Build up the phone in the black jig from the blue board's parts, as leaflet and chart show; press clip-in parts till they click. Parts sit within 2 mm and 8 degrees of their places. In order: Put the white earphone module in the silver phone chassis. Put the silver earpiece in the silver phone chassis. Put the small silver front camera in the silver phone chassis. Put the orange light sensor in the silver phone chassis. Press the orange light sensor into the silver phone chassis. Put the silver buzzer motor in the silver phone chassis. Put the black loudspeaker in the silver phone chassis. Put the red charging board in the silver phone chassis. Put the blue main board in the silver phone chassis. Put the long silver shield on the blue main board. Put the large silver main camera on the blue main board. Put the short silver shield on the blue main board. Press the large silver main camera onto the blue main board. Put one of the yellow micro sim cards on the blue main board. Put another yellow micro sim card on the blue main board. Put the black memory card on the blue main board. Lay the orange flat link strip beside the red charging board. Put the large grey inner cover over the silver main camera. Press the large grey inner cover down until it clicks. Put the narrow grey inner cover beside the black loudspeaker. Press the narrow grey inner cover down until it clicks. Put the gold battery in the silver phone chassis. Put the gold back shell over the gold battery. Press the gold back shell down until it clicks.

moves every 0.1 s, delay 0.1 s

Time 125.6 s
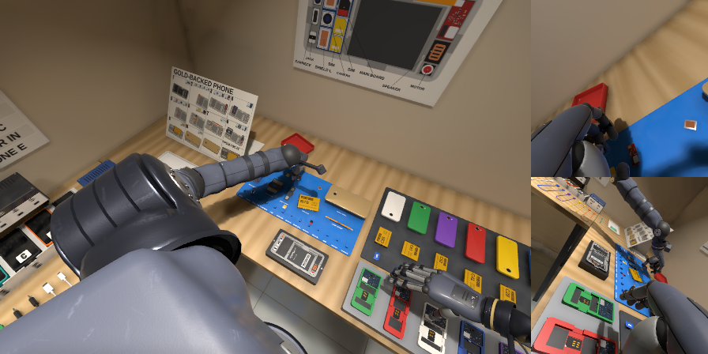C551 R591656282481597518430474566096t515488623i521606624m504606625r487607622l472604602e590617188 L532674393498600503456502410018t516477607i517430608m507457574r490460566l478461559e452611331 E551551

L501517499
L500511500
L500505500
L499503500
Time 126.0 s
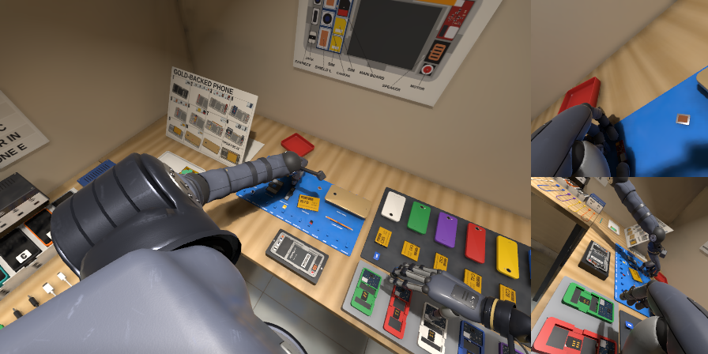C551 R591656282481597518430474566096t515488623i521606624m504606625r487607622l472604602e590617188 L532679393498600503457502410018t516477606i517430607m507457574r490460566l478461559e455613329 E551551

hold
Lt501500500
Lt501496500i500504500
Lt501495500
L499503499i501504500
Li500504501
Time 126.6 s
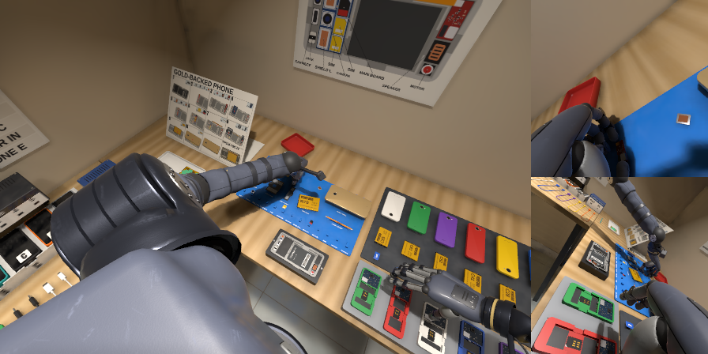C551 R591656282481597518430474566096t515488623i521606624m504606625r487607622l472604602e590617188 L532680394498600503457502410015t517474606i517433607m507457574r490460566l478461559e455613329 E551551

Lt500502500i500500501
Lt500500499i500502499m500500498r500500499l501500499
Lm500500497r500500497l501500497
L499501499t500498500i500503500m500500497
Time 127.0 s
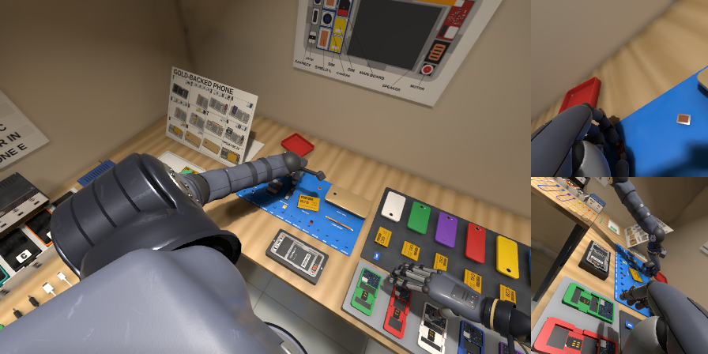C551 R591656282481597518430474566096t515488623i521606624m504606625r487607622l472604602e589617188 L532680394498600504457502410014t517474605i517434607m507457573r490460565l479461559e455613329 E551551

L499498499m500500497r500500497
L500494499m500500497r500500497l500500498
L500491499t500497499i500504499m500500497
L500492500i500503499m500500497r499499498l500499498
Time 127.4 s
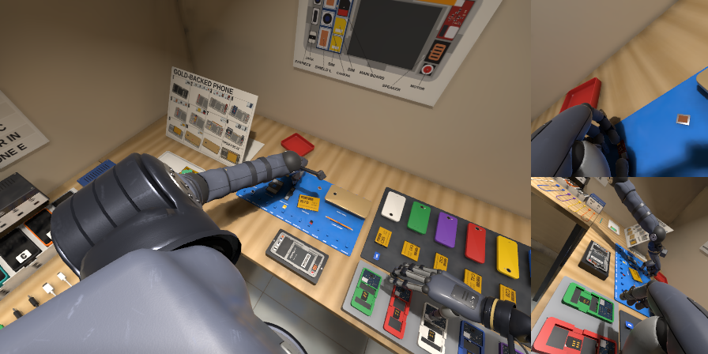C551 R591656282481597518430474566096t515488623i521606624m504606625r487607622l472604602e589617188 L532678393498600503457502410010t517472606i518437607m507457569r491460561l479461555e454613329 E551551

Lt500498501i500502501m500500506r499500505l500500505
Lt500496501i500504501
Lr500500505
Lt500496500i500505500
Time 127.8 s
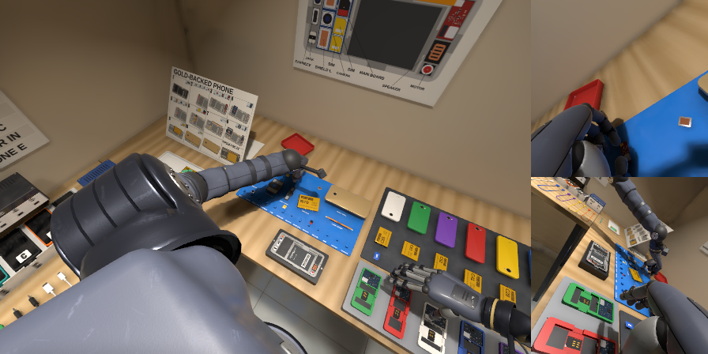C551 R591656282481597518430474566096t515488623i521606624m504606625r487607622l472604602e589617188 L532677393498600503457502410005t517469606i518440608m507457574r490460565l479461559e454613330 E551551

Lt500497500i500505500
Lt500497500i500505500
L500499500t500503500i499495500
L499494500t499512500i498484500
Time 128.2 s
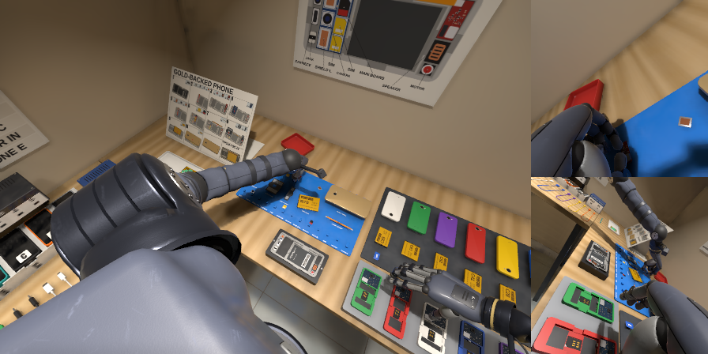C551 R591656282481597518430474566096t515488623i521606624m504606625r487607622l472604602e589617188 L532677393498600503457502410000t517465606i519446608m507457574r490460566l479461560e454613330 E551551

L499489500
L498487501t500507500
L497489501t500502500
L498493501
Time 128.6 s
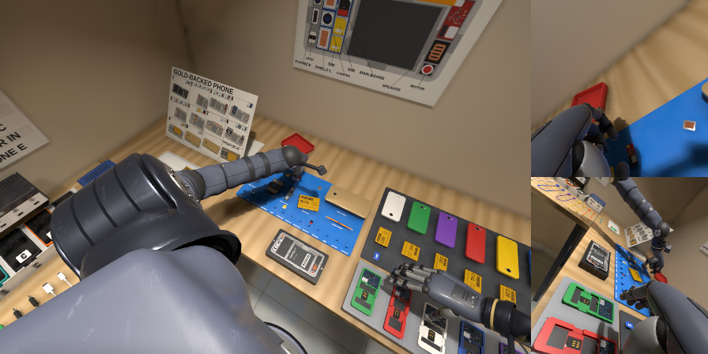C551 R591656282481597518430474566096t515488623i521606624m504606625r487607622l472604602e589617188 L531672393498600503457502410018t517476606i517430608m507457575r490460566l479461560e452612331 E551551

hold
hold
hold
L499499500498500496500
L498499501496500492500
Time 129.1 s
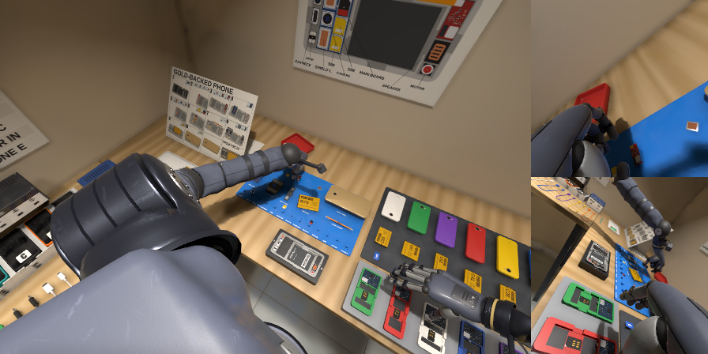C551 R591656282481597518430474566096t515488623i521606624m504606625r487607622l472604602e589617188 L531671393498600503457502410018t517476606i517429608m507457575r490460566l479461560e451611331 E551551

L496500502495499491500
L496501502496499491500
L498500501
L499500500499500498500
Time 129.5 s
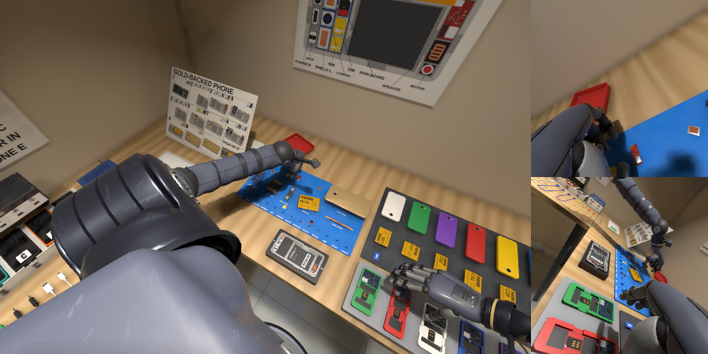C551 R591656282481597518430474566096t515488623i521606624m504606625r487607622l472604602e590617188 L531671394510599497458502409018t517476606i517429608m507457575r490460566l479461560e448610331 E551551

hold
L500500500
L501501500
L504509498500501500500
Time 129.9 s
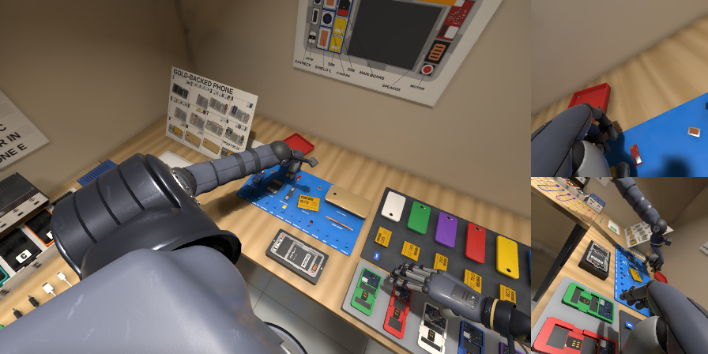C551 R591656282481597518430474566096t515488623i521606624m504606625r487607622l472604602e589617188 L530671394512599496458502409018t517476606i517429608m507457575r490460566l479461560e447610331 E551551

L506518496
L505520497
L503517499
L501511500
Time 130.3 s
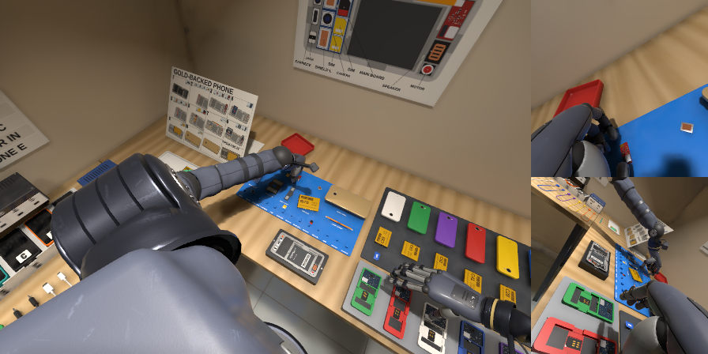C551 R591656282481597518430474566096t515488623i521606624m504606625r487607622l472604602e589617188 L532677393512599496457502410018t517476606i517429608m507457575r490460566l479461560e450612329 E551551

L500505500
hold
hold
Lt501496501i501505500
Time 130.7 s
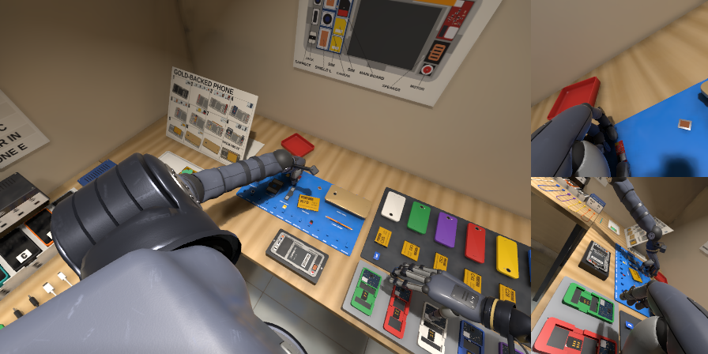C551 R591656282481597518430474566096t515488623i521606624m504606625r487607622l472604602e590617188 L533679393512599496457502410018t517476606i517429608m507457575r490460566l479461560e452613329 E551551

L499503500
Li501505500
Lt500497500i500505500
L500504500t500501500i500501499
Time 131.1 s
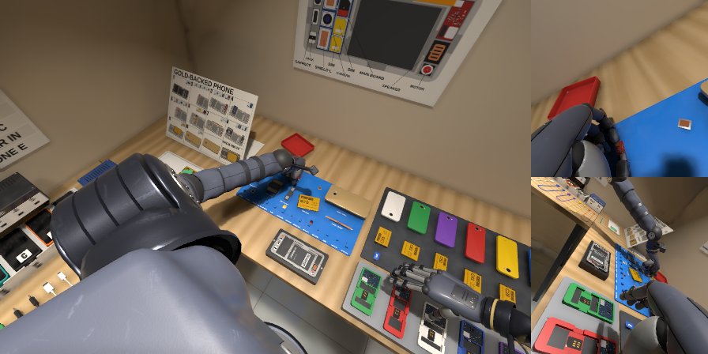C551 R591656282481597518430474566096t515488623i521606624m504606625r487607622l472604602e590617188 L533679393512599496457502410014t517474606i518434608m507457575r490460566l479461560e451613329 E551551

Lt499499499i500503498m500500498r500500499l500500499
Lt500498499m500500497r500500497l500500497
L500501500i501504499m500500497l501500497
L500499500t500498500m500500497r500500497
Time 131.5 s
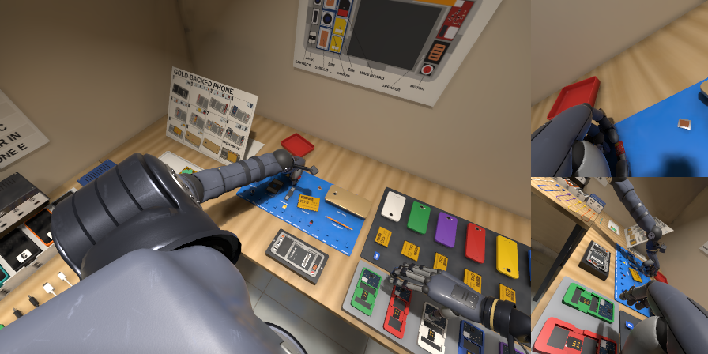C551 R591656282481597518430474566096t515488623i521606624m504606625r487607622l472604602e590617188 L533680393512599496457502410014t517474606i517434608m507456572r490460564l478461558e452613329 E551551

L500494500m500500497r500500497l501499498
L500491500m500500497l500500498
L500492500
Lm500500497r500499498l500499498
